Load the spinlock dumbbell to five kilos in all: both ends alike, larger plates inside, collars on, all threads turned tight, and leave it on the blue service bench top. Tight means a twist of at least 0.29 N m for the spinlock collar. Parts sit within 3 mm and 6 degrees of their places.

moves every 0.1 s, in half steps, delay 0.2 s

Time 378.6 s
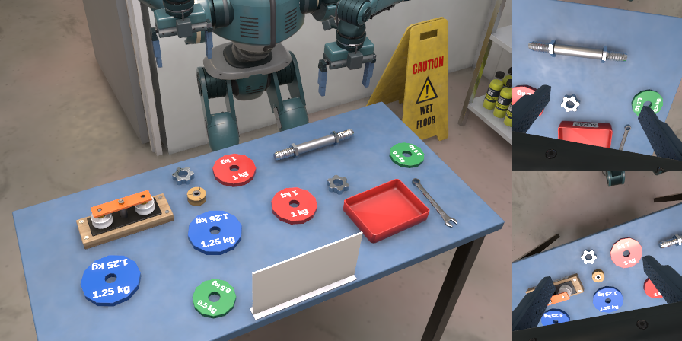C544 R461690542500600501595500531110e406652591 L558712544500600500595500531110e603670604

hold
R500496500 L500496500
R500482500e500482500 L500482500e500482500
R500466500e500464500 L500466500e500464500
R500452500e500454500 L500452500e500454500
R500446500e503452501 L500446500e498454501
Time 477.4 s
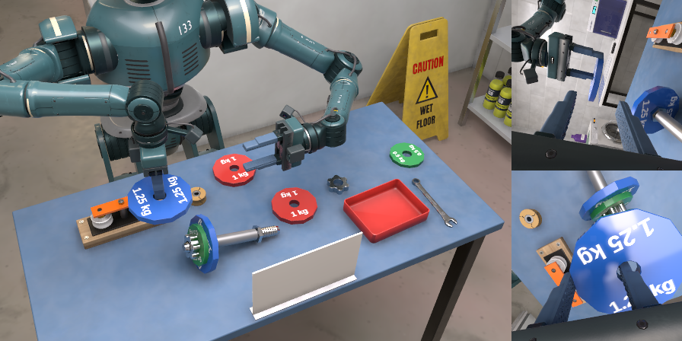C544 R454712458499600501523501403054e378655460 L497709477409500458500600500050e562717573

R527492528497462499500
R528492530497462499500e527490502
R528492530497462499500
R528490527497462499500
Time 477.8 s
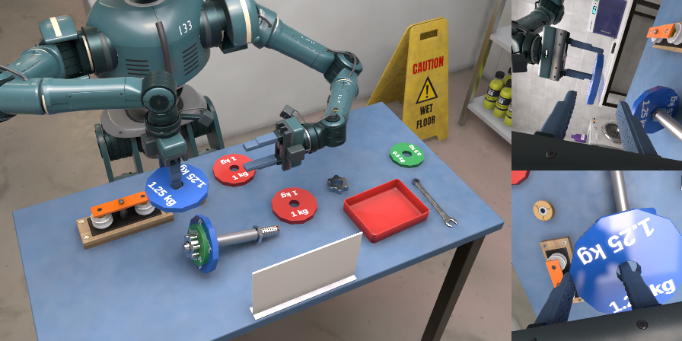C544 R460711464499600501553501415054e386655459 L497709477409500458500600500050e562717573

R528492527499464498500
R526492527498468497500
R522492524496470498500
R515492517496478498500
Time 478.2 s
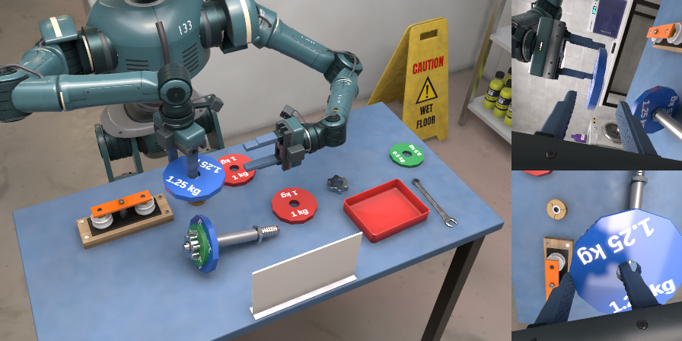C544 R466711470499600501574501432054e392655459 L497709477409500458500600500050e562717573

R512492512499486498500
R506492506499492498500
hold
R500492500498500497500
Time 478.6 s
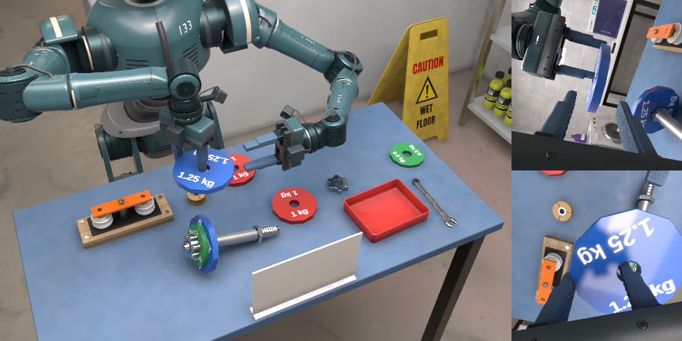C544 R468711473499600501582502442054e395655459 L497709477409500458500600500050e562717573

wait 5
L499498503
hold
hold
hold
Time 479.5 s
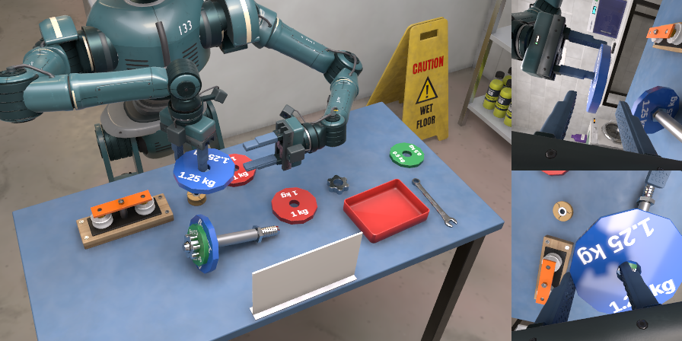C544 R468711473499600501582501442054e395655459 L497709477409500458500600500050e562717573

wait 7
L489500497
L476500491e491516485
L462500483e481532472
L451500478e474538465
L450500479e476528465
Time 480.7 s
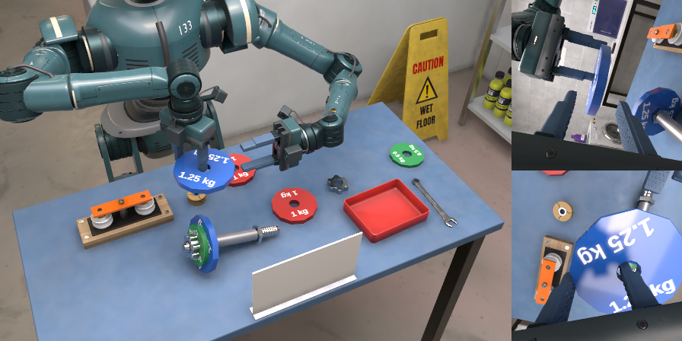C544 R468711473499600501582501442054e395656459 L494709475409500458500600500050e560721570

L456498482
L472500489
L485500495500500500460
L492500498500500500460
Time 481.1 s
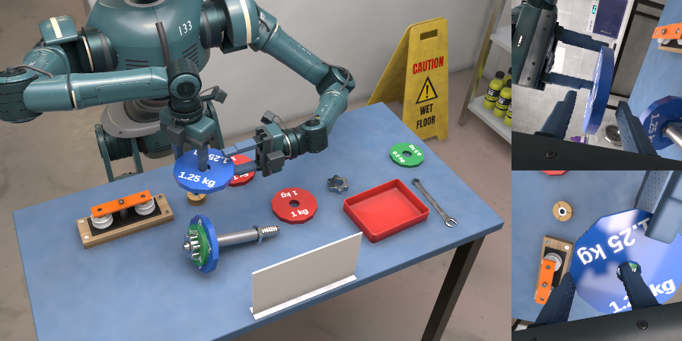C544 R468711473499600501582501442054e395655459 L484709471409500458500600500050e556725564

L495498499500500500460
L497498499500500500460
hold
hold
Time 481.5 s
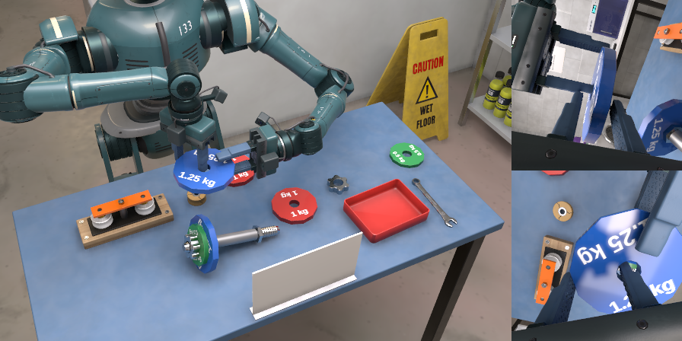C544 R468711473499600501582501442054e395655459 L483709470409500458500600500026e556725563

hold
hold
hold
hold
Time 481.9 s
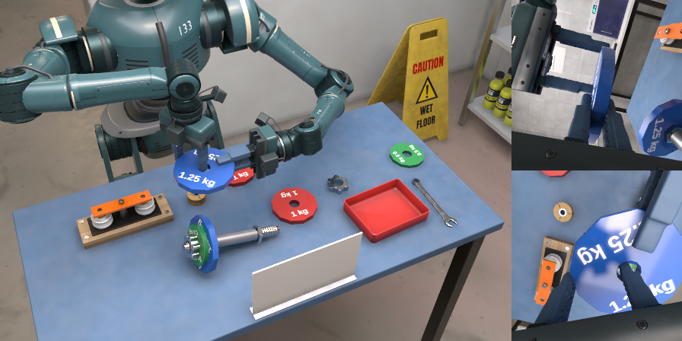C544 R468711473499600501582501442054e395656459 L483709470409500458500600500014e556725563

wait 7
R500492500497500499510
R500492500497500499509
L500492500498500501500
hold
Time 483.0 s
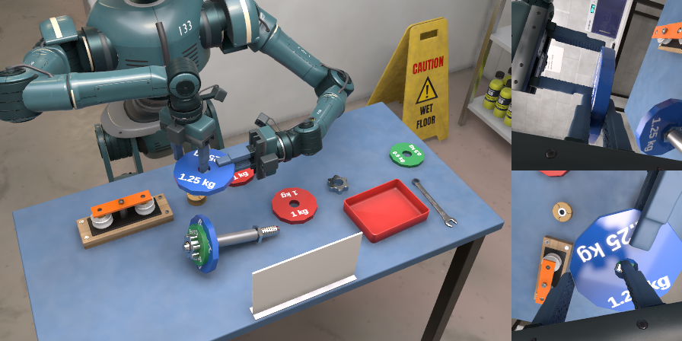C544 R469710473500600500582500442064e395655460 L483711470409503458502600502014e556724563

R498498501
R499488503
R500476500
R502466492500502500500
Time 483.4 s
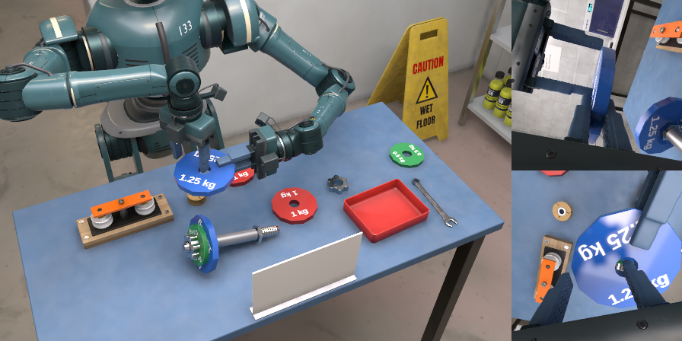C544 R468709473500600500582500442063e395655460 L483710470409503458502600501014e556724563

R508460474498504501500 L504490502
R514462454497506502500 L515484505
R519468432496510505497e524486509 L534478510
R526480412496514505500e536492509 L554468516
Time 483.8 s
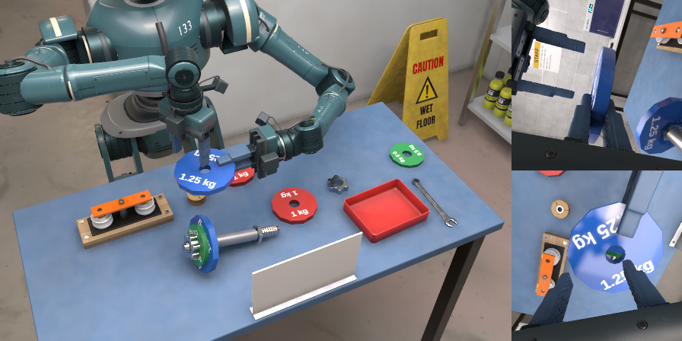C544 R470702469499600499581500441063e395652461 L484709470409503458502600501014e556724563

R532488399494514506500 L574456521
R533494393494514506500 L589448523
R532498399493516507500 L597446525
R531506413493516507500 L598446527
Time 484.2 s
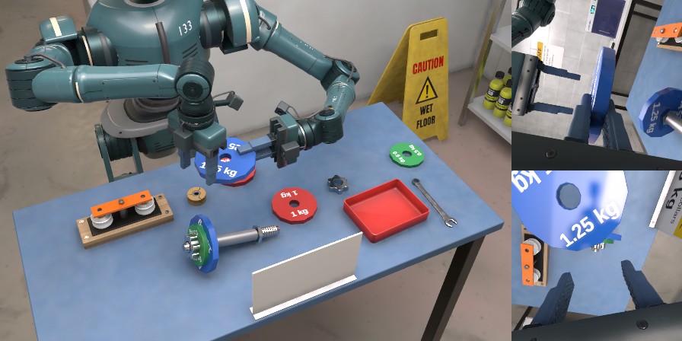C544 R476698446495600497574502432060e406652463 L499702475409503459502600501014e561719569

R532518441491514505500 L600444526e517468525
R534536475493514504500 L600444526e515468521
R535554511494516506500 L600446526e513470513
R535568542493516507500 L600446526e511472507
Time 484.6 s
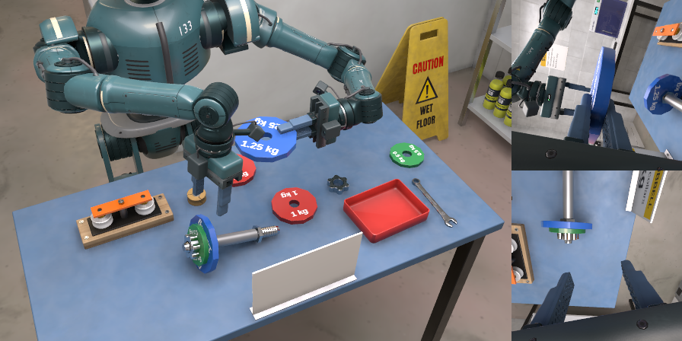C544 R483702433490599494566502424060e421656466 L521692480409503459502600501014e565712575

R536578562491514505500 L597446525e510472501
R536580570493514504500 L586450522
R536580570496516505500 L567458518
R536582570496516505500 L547470511
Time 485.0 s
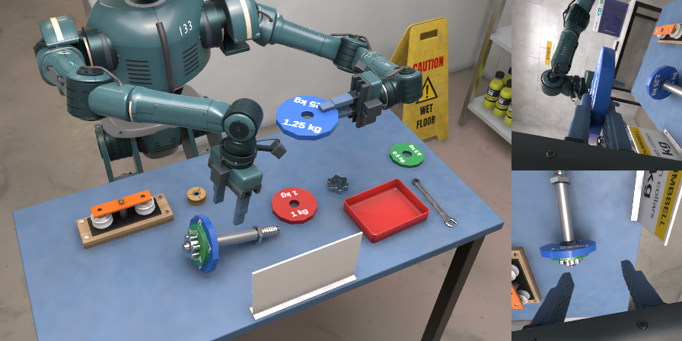C544 R491718444484598490556501417060e427662468 L541682486409503459502600501014e567705575

R533580569494514506500 L527480507
R531580566495514503500 L511488503
R524576555495512503500
R516572542497508502500
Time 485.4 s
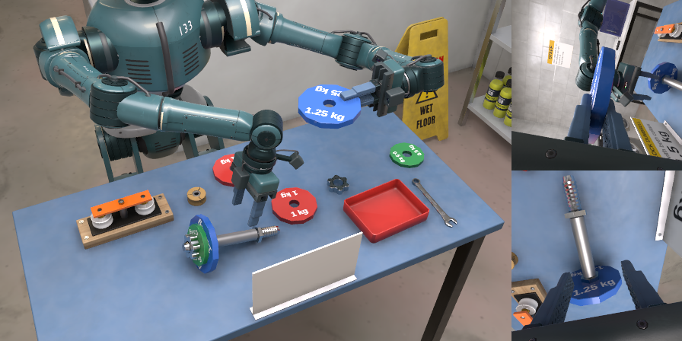C544 R499735459478597489546500411060e437670472 L548679487409503459502600501014e567703574

R507562526498506501500 L498492501497500507500
R500550512
R497532502500502500500
R496518500
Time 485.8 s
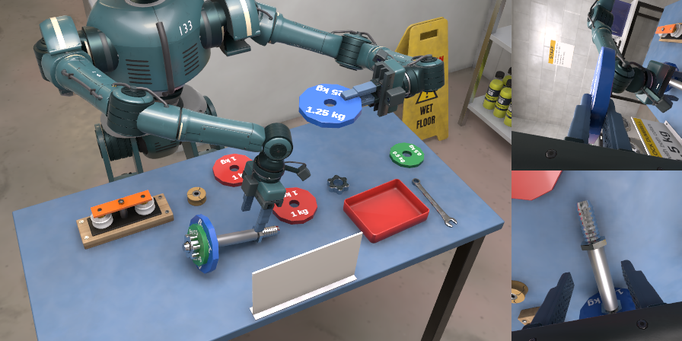C544 R501749465476596489542500409060e441678475 L548679487409502458501600501014e567704574

L500494500497500507500
R498502501
hold
hold
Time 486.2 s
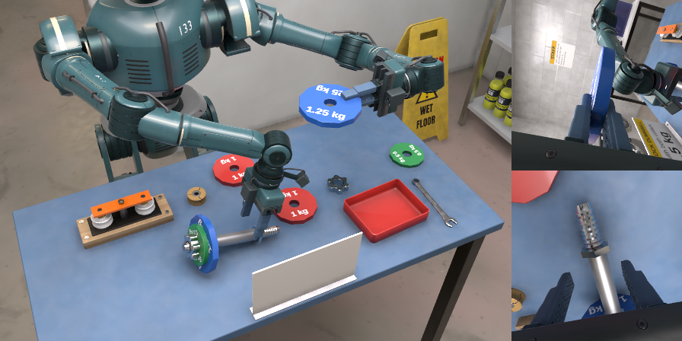C544 R500751465476596489541500409060e441679475 L548679487409501458500600501014e567704574

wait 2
L498492501
R498498501 L497490502
hold
L498492501
hold
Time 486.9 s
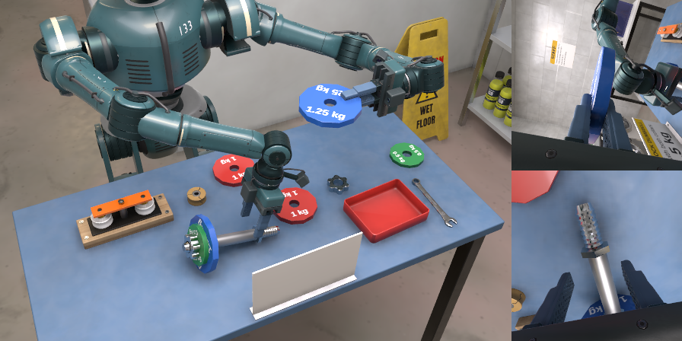C544 R500752465476596489541500409060e441679475 L548678487409501459500600501014e567704574

hold
R498506501500498500500
R499516498500496500500
R498532497500496500500
R494542494500496500500
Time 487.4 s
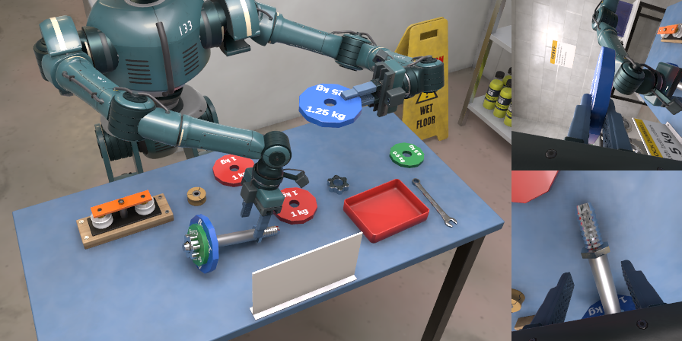C544 R500753465476596489542500409060e441679475 L548678487409501458500600501014e567704574

R491540494
R491532496
R495520499
R497510499
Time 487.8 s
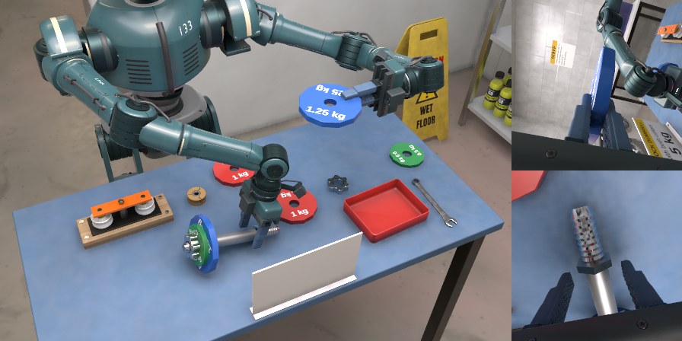C544 R499761463476596488544500410060e441685474 L548678487409501458500600501014e567704574

hold
hold
R498498501500500500460
R498498501500500500460
R498498501500500500460
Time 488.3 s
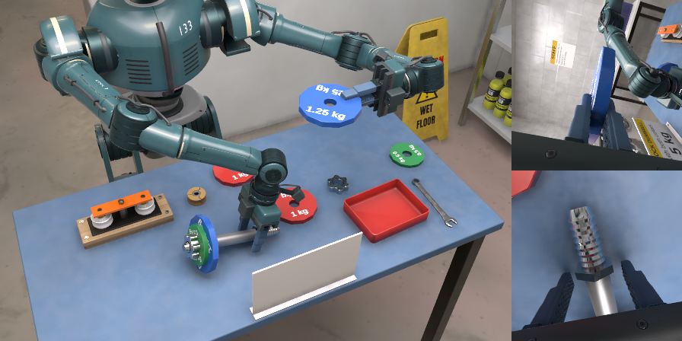C544 R499763463476596488544500410060e441685474 L548678487409501458500600501014e567704574

R500498500500500500460
R500498500500500500467
hold
hold
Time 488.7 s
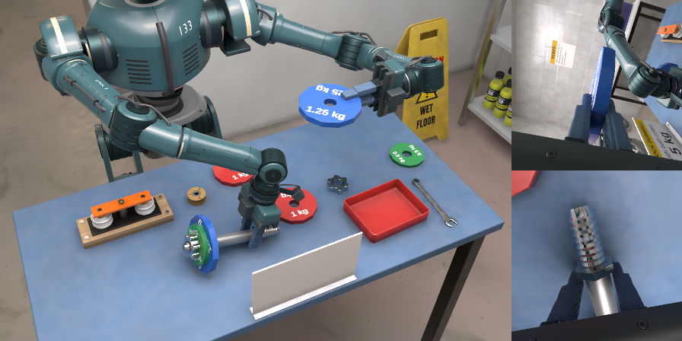C544 R499763463476596488544500410028e441685474 L548678487409501458500600501014e567704574

hold
R498500504499500498500
R497496502501500495500
R497490502504500491500
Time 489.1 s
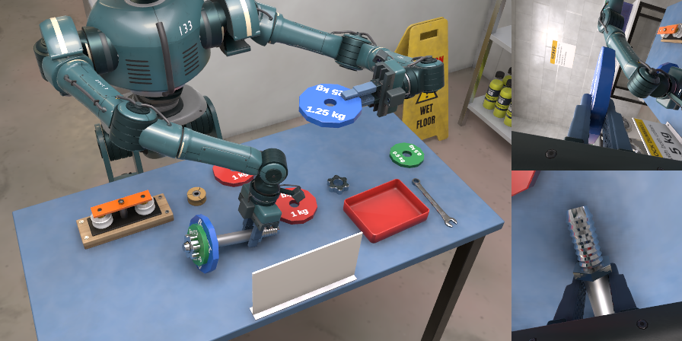C544 R499763463476596488544500410027e441685474 L548679487409501458500600501014e567704574

R495480499508502486500
R492468498513502478500
R488460496516502472500e434468454
R484456493516502469500
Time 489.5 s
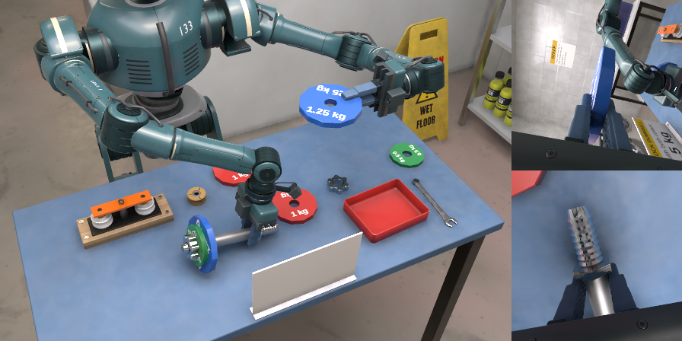C544 R498760463487599493545500411027e434683469 L548679487409501458500600501014e567704574

R481456493518502468500
R479456492518502468500
R475458490516502469500
R474458488516502469500
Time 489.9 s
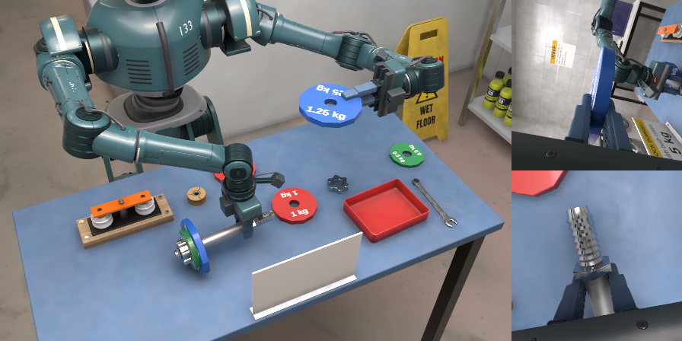C544 R496751462511599506545500411027e416679459 L548679487409501458500600501014e567704574

R471462487516502469500
R468464487517502466500
R466466486517502466500
R464470487516502469500
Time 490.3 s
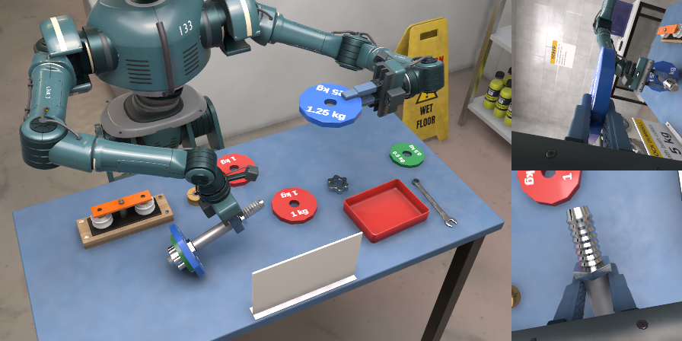C544 R491743459536592518545500411027e397681455 L548679487409501458500600501014e567704574

R464476487516502469500
R463478485516502469500
R461482486516502469500
R461484486516502469500 L496492500
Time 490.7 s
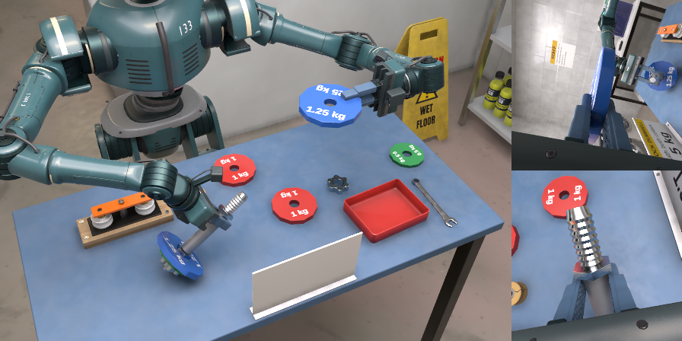C544 R484737456557577528545499411027e379688455 L548679487409501458500600501014e567704574

R462486488515504470500 L485494495
R464486487512508469500 L474498488
R465486484511514468500 L453502477
R461484479509518469500 L432506469
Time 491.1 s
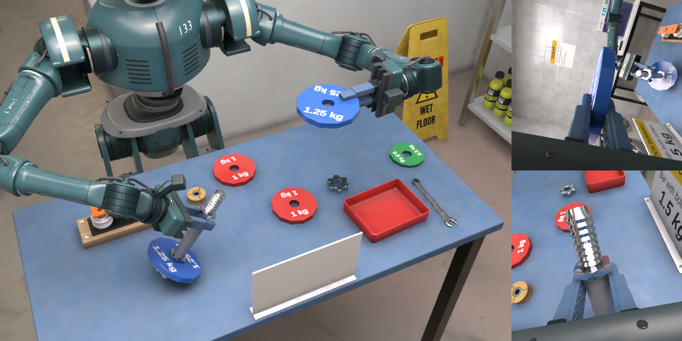C544 R477732453575558532542496409027e365697459 L545679486409500458500600500014e567705574

R460486477508520471500 L411510458
R462488476507524473500 L404512453e491518470
R462490476507526473500 L400514451e488518465
R459492476508526474500 L397514450e484524458
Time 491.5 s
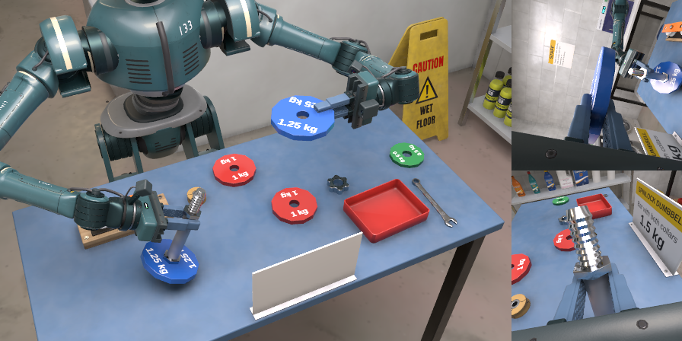C544 R470728449590537523528492404027e352703467 L529682477409500458500600501014e565708570

R458494477508526474500 L396512449e480524449
R458496477509526476500 L397512450e477524444
R459500476510526478500 L397512450e473522441
R462502476511524479500 L397514450e470520439
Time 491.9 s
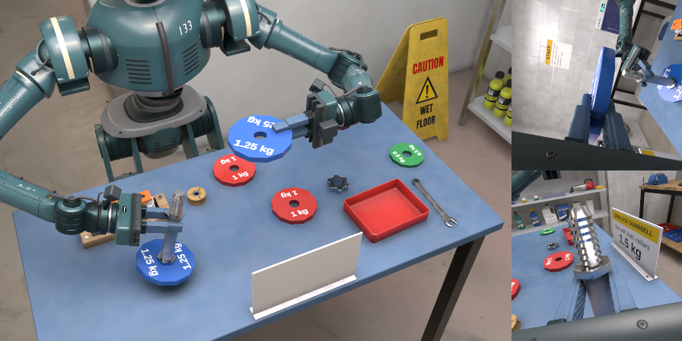C544 R462725444598516508509492401027e343709475 L507686467409501458500600501014e562712560

R467506480510522482500 L399512449e466518436
R475508485507518489500 L397514450e460518435
R483508492506510494500 L397512450e455516434
R490510495503506498500 L400512451e450516434
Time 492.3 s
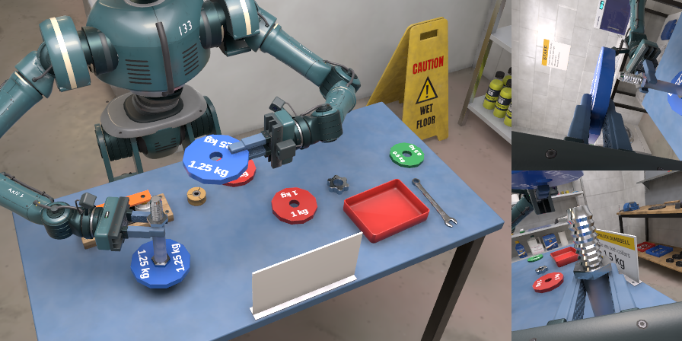C544 R456724440600501494494498400027e339715482 L488690457409501458500600501014e557715550

L404514453e450514437
L411516458e448512442
L430514466e454512455
L449510475e462512469
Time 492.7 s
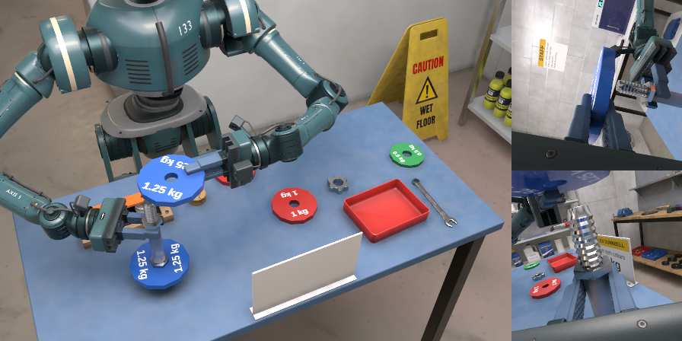C544 R455724439600499491491500400027e338717485 L465695446409500458500600501014e545717534

L471508487e473514483
L487502494e484512493
L497498499e492508498
L498494501e495506499
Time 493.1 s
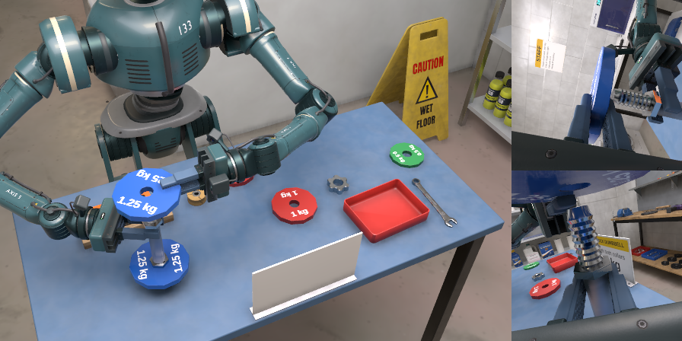C544 R455724439600499491491500400027e338717485 L458699442409500458500600501014e540718530

Le495508499
Le495508499
Le495506499
Le495506499
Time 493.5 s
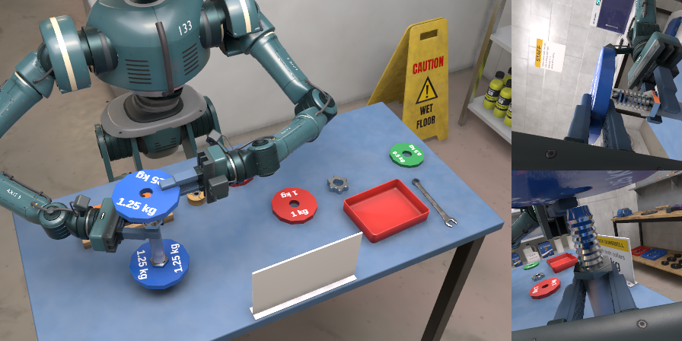C544 R455724439600499491491500400027e337717485 L458699442409500458500600501014e540718530

Le496508500
R500508500 L499496503498496504500e499508505
R498506501 L500500504498492504500e502510511
R498504501 L499510505498492504500
R499502503 L499520505498492504500
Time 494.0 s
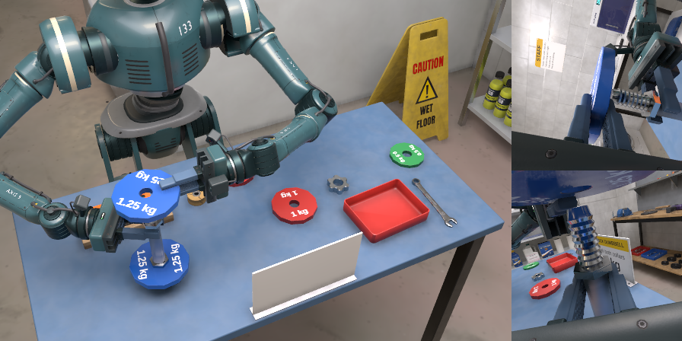C544 R455724439600499491491500400027e337717485 L457699442410501456500600501014e541718531

L499528505
L499536503
L498544501498500504500
L497540499
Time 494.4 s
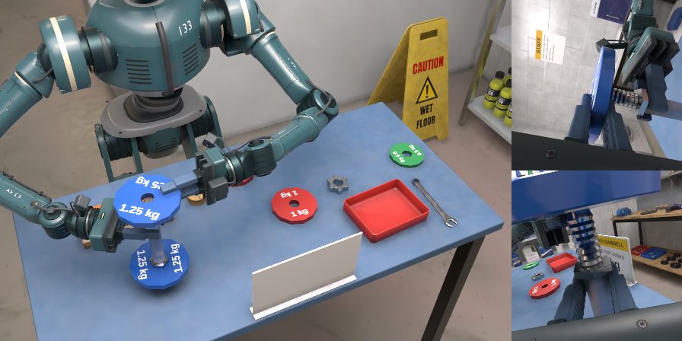C544 R455724439600499490490500400027e337716485 L458705443412501452500600501014e541722534

L498532501
L498522501
L498512501
hold
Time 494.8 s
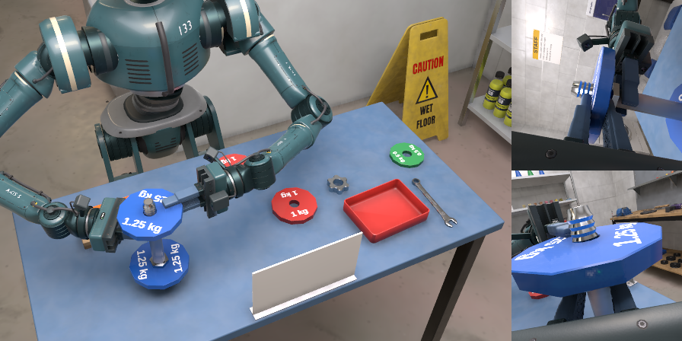C544 R455724439600499490490500400027e337716485 L458714443412501452500600500014e538728536

L498498501
hold
hold
L498502501502500499515
hold
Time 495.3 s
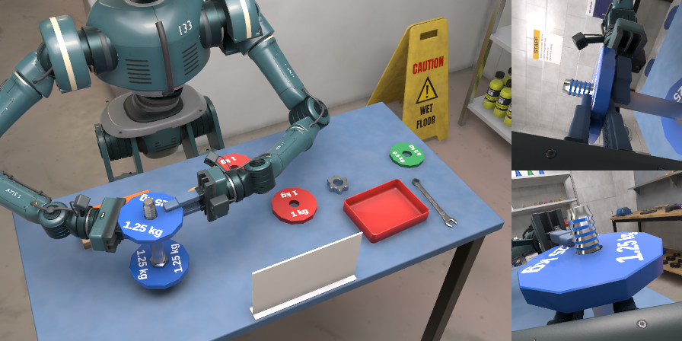C544 R455724439600499490490500400027e337716485 L458715443412500452500600500014e537729536

hold
L500504500
hold
hold
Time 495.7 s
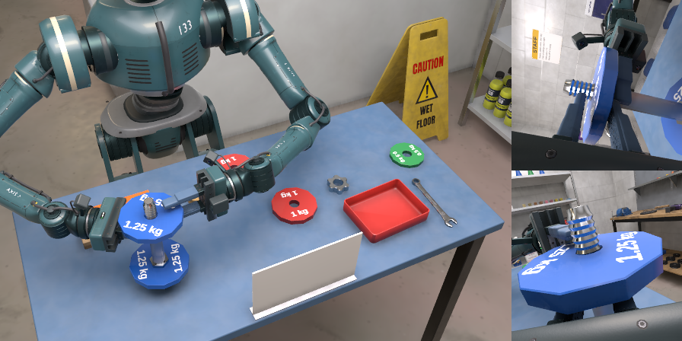C544 R455724440600500490490499400027e337716485 L457715443412500452500600500029e538728536

L504502502
L511502507
L525502515
L541500522
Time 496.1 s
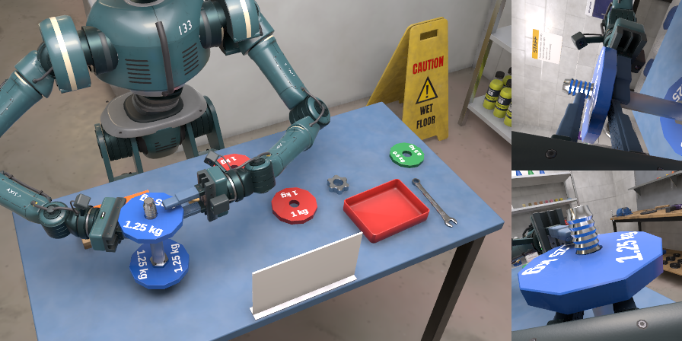C544 R455724439600500490490499400027e337716485 L458716444412500452500600500029e538728537

L555502529503498498500
L569506540507496493500
L580512547513494490540
L588518552518492487540
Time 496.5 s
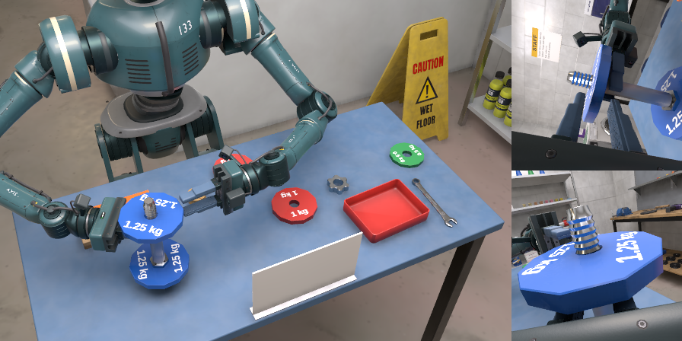C544 R455724439600500491491499400027e337716485 L470716450413504451503600503029e546727545

L591524557522490482540
L593526560524488481540
L596526561525488480540
L598526560527488479540
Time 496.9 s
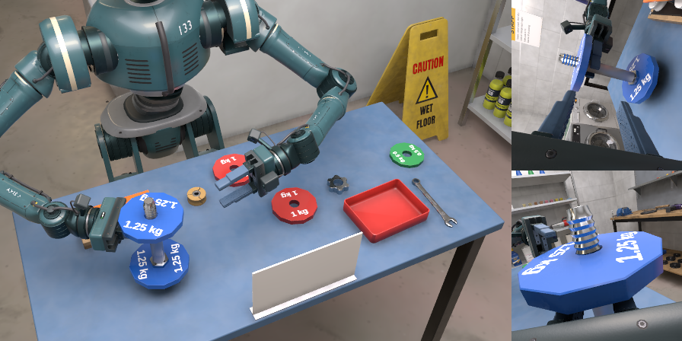C544 R455724440600500491491499400027e337716485 L489721462419522446514597519061e559718562

L596526561527488479540
L597526563527488479500e526440573
L599526562527488479500e519440566
L599526562525488480500
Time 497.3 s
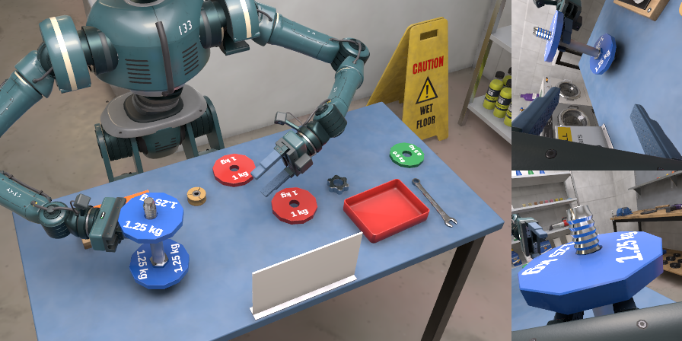C544 R455724440600500491491499400027e337716485 L510727475429545445526589539097e567705578

L598526564525488480500
L598524564527488479500
L598524564527488479500
L598526564527488479500
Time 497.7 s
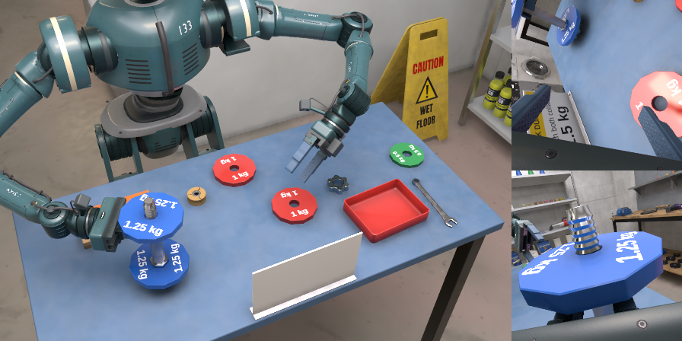C544 R455724440600500491491499400027e337716485 L531732489443565450534575557110e569695591

L601524565527488479500
L601524565527488479500
L599524566527486479500
L599524566527486479500
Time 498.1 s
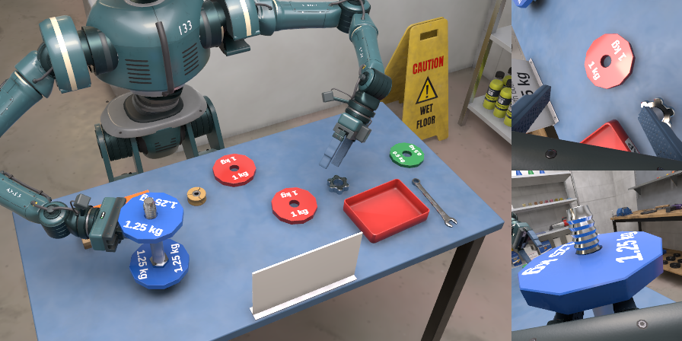C544 R455724440600500491491499400027e337716485 L550737501456579458538559572110e568690598

L599522566527488479500
L599522566527488479500
L597522567527488479500
L598522569527488479500
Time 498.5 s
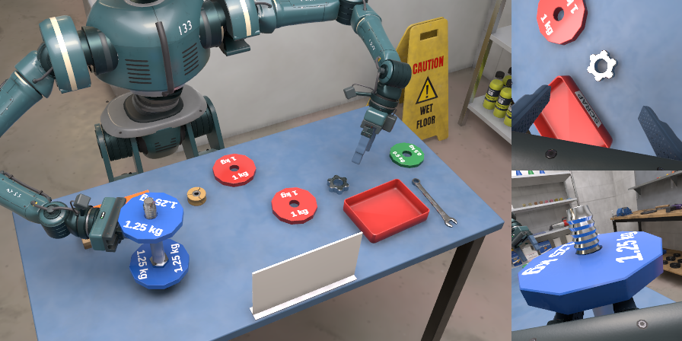C544 R455724440600500491491499400027e337716485 L572742515473592471537538585110e567686603

L597522567527488479500
L593522565525488480500
L584528557522490482500
L568536545518492484500
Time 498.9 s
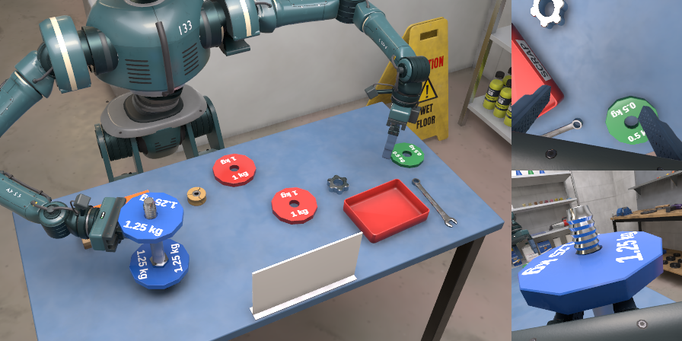C544 R455724440600500491491499400027e337716485 L595747531491599490532512594110e567686604

L546540533514494489500
L525538518507496493500
L510532505
L503522501
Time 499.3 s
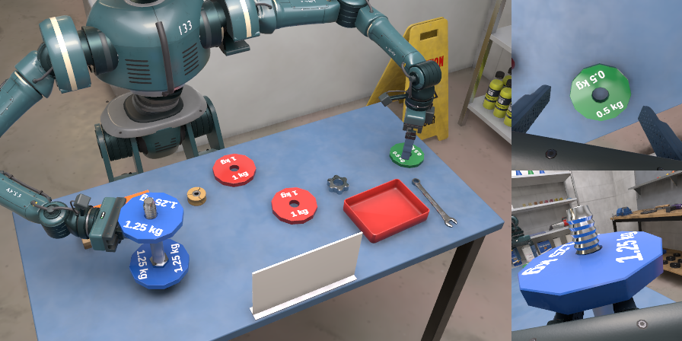C544 R455724440600500491491499400027e337716485 L606753539499600500528500596110e567687602

L500510500
hold
L500500500
hold
